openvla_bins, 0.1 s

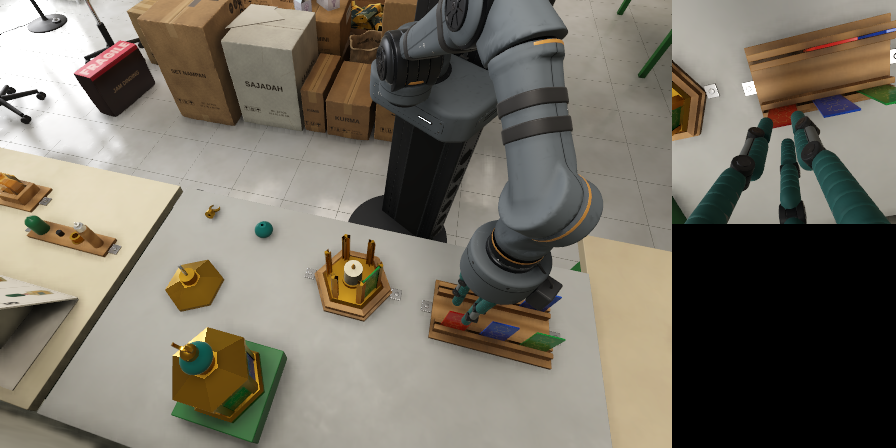R 230 145 612, 3 56 83, 97 -23 11, 26. Base. Camera 718, -2 -56 -83

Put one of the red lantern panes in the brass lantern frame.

128 129 130 128 128 128 52 128 128 128
